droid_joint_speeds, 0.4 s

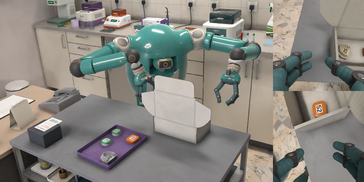R joints 81 72 -42 129 92 -83 136, 423 -139 131, 13 31 -94, 49 -85 -21, 54, tips 0 -36 145, 12 35 147, -12 35 147. L joints 80 69 -42 101 -97 61 -86, 626 168 164, 48 -47 -74, -69 -72 0, 24, tips 0 21 146, 12 -20 147, -12 -20 147. Torso joints 409. Base. Camera 1892 -422 853, -90 13 -41, 17 98 -7

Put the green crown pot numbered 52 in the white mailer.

[-0.64, 0.50, 0.33, -0.41, 0.45, 0.42, -1.50, 0.57, 0.000, 0.000, 0.000, 0.000, 0.000, 0.000, 0.000, 0.000, 0.000, 0.00, 0.00, 0.00, 0.00, 0.00, 0.00, 0.00, 0.81, 0.000, 0.000, 0.000, 0.000, 0.000, 0.000, 0.000, 0.000, 0.000, 0.000, 0.000, 0.000, 0.000]
